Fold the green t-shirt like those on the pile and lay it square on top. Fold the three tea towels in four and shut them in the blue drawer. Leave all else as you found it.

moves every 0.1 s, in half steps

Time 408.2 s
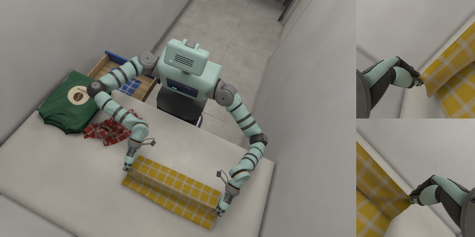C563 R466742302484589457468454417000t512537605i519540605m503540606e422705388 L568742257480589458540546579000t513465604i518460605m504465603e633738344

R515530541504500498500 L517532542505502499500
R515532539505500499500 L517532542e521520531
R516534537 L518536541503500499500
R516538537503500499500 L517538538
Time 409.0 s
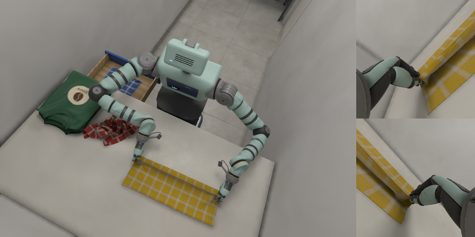C563 R473760318485590460468457415000t512537605i519540605m503540606e421715389 L576759273481590461540543581000t513465604i518460605m504465603e644746360

R511526525 L511528529501500498500
R506516517 L508516518
R503508511i495475484 L504506509
hold
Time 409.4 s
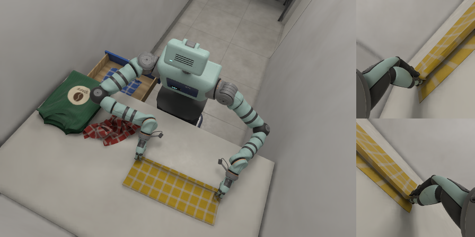C563 R474763320485590460468457415000t512537605i519540605m503540606e421719389 L577763276482590461540543581000t513465604i518460605m504465603e645748364

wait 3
Rt506534479i495477486m502488492 Lt505466479i496523486m501507495
Rt503518490i498492495m501498496 Lt502481490i498509495m500496500
Rt501493499i500509500m501511499 Lt500504499i501491500m500482502
Rt501481500i501520501m501516500 Lt499518501i501480501m500479503
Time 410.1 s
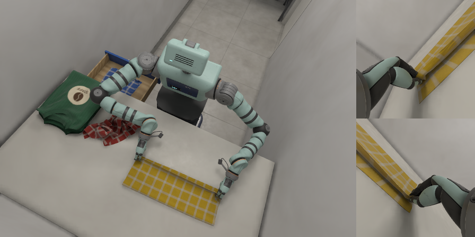C563 R474763320485591460468457415000t512536603i518545605m503546605e422719389 L577763276482590462540543581000t513465603i517453605m504458602e645748364

Rt501477501i500520500m500515500 Lt500520501i502481500m500479503
Rt501483501m500513500 Lm500484501
Rt500494500i499505500m500507500 Lt500506499i500495499m500492500
Rm500503500 Lt500501500m500497501
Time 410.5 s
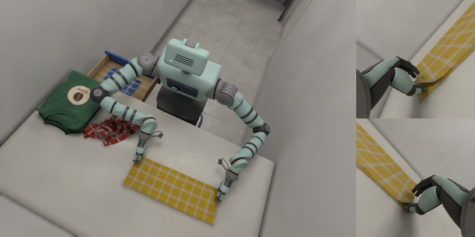C563 R474763320485591460468458415031t513517604i518561605m503561605e421719389 L577763276481590462541543581031t513483605i518439605m504439606e645748364

Rt500501500i500499500 Li500501500
Lm500501500
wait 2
L502496504
R501496505 L505496503
R501496510 L509496505
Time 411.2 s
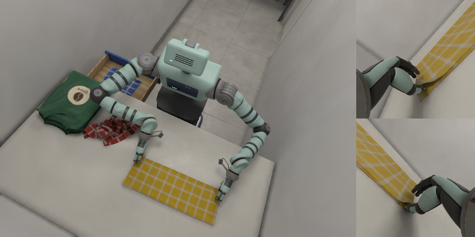C563 R474763321485590460468457415031t513518604i518561605m503561605e422719389 L578763276481590462540543581030t513483605i518439605m504440605e646748364

R502496513 L514494508
R504494516 L517492510
R506490522e498494499 L522490515
R506486522e498490499 L523486516
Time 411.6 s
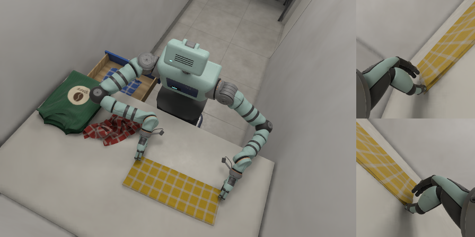C563 R476762324485590460468457415031t513518604i518561605m503561605e421718389 L583762278481590462541543581030t513483605i518439605m504440605e649746367

R508480523 L522480517
R509470524 L520470518
R510462519 L512460519
R509454512 L503454515
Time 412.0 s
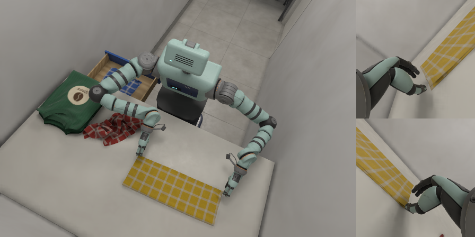C563 R478755328485590460468457415031t513518604i518561605m503561605e421716389 L586755282481590461540543581030t513483605i518439605m504440605e653740371

R510450503 L494450510
R510456499 L491456508
R504476500 L494474506
hold
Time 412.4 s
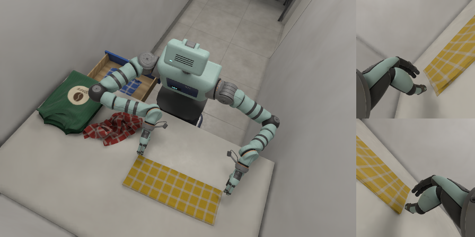C563 R479749328485591460468458415031t513518604i518561605m503561605e422711388 L585748283481590462540543581030t513482605i518439605m504440605e654735370

hold
R512496495502492501500t500498500i500502500m500502500e505492496 L484496500501508498500t500501499i500498500m500498500
R526496487506482501500t500492500i500508500m500508500 L465496496503518495500t500507499i500493500m500493500
R536498482508474502500t500487500i500513500m500513500 L453496494502524492500t500512500i500487500m500487500
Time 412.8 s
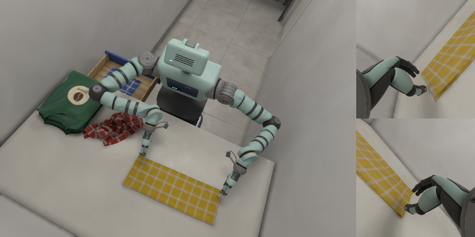C563 R483749326488592462476460412039t513514604i518565605m503566605e423710387 L580749282481591465549540577038t513486604i518435605m504435605e653732367

R544496477510470503500m500511500 L443496495503528490500t500511500e478474450
R546496476510466503500i500507500 L440494493506532490500e470478444
R545496478510466503500t500497500 L440494493505532491500
R545496478510466503500 L440494493503532490500
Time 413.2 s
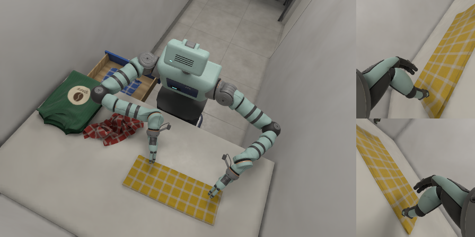C563 R493749320493594467500467406057t513505604i518574605m503574605e426709384 L567749280481594472568533565055t513495604i518426605m504427605e647728356

R544494477510466503500 L440494493503532490500
R541494477510466503500 L441494491505532491500
R543496478511466502500 L441496491505532491500
R541496477511466502500 L441496491504532489500
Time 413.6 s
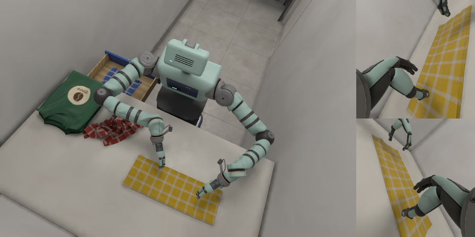C563 R503749314498597474525475406058t513504604i518575605m503574605e430708381 L554749278482596481585525547055t513495604i518426605m504426605e637729344

R540496479510466503500e523490483 L441496491504532489500
R538496478510466503500 L441494491505532491500
R538496478510466503500 L441494491505530491500
R537496480510466503500 L442496489503530490500
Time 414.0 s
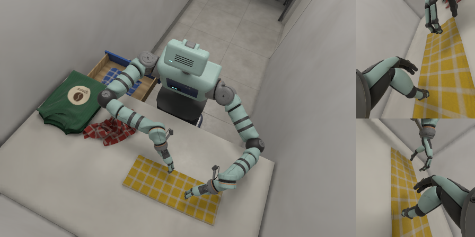C563 R512749309501598482549484414058t513504604i518575605m503574605e436706377 L541748275486598488595516526055t513495604i518426605m504426605e622730333

R534498481510466503500 L442498489503532490500
R534504481510468503500 L442504489503532490500
R534512481510468503500 L443510488503530490500
R533518480510466503500 L443516488503530490500
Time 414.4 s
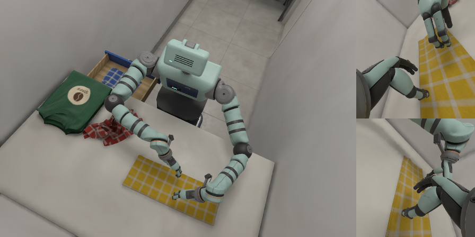C563 R520751304502600491570492429058t513504604i518575605m503574605e445707372 L528751272491599495600509502055t513495604i518426605m504426605e604729326

R532522481508466502500 L443522488503530490500
R532526481507466504500 L444526489504530489500
R529528482509468505500 L447526488502528489500
R522520490507476504500 L459520490501522491500
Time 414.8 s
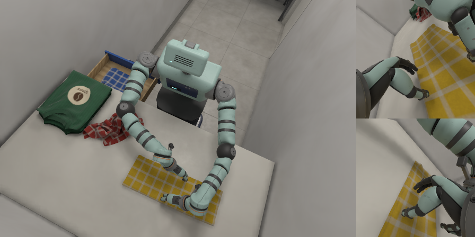C563 R527757299501600499585499447058t513504604i518575605m503574605e458714368 L517757269498600499598502480055t513495604i518426605m504426605e581725322

R514512496503484502500 L474512497501514494500
R505504499500492500500 L486502504499506497500
L497498505498502499500
hold
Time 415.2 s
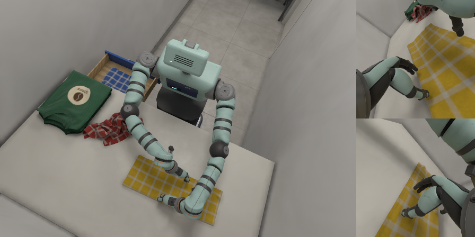C563 R528759299500600500588500452058t513504604i518575605m503574605e463716367 L514759268500600499597500475055t513495604i518426605m504426605e572722323

L501496505
hold
R498502503 L500502507
R497508505 L500508507
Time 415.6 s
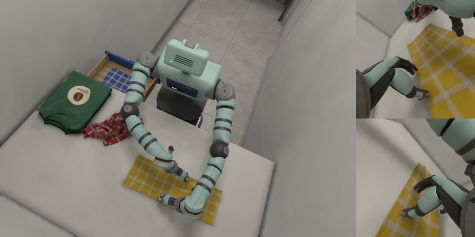C563 R528760299500600500588499452058t513504604i518575605m503574605e462717367 L514760268500600499597500475055t513495604i518426605m504426605e572722323

R498512503 L500512507
R498516503 L500514507
R498518503 L500516507
R498516503 L500518507
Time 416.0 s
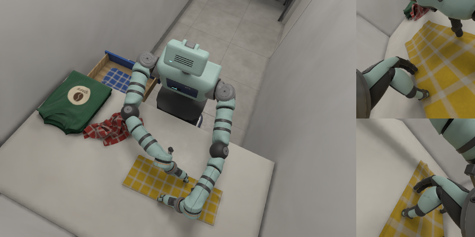C563 R528764299500600500588499452058t513504604i518575605m503574605e462719367 L514764268500600499597500475055t513495604i518426605m504426605e572724323

R498512503 L500512507
R500508504 L500506507
hold
L499498506
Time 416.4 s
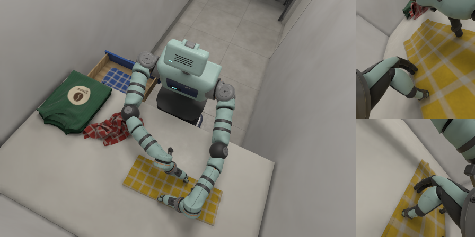C563 R528766299500600500588499452058t512504604i518575605m503574605e463720367 L514766269500600499597500475055t513495604i518426605m504427605e573726323

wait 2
Li499500500
Rt501503500i500497500m500497500 Lt500496500i499504500m500503500
Rt500505500i500495500m500495500 Lt500494500i500506500m500505500
Rm500495500 Lt500494500i500506500
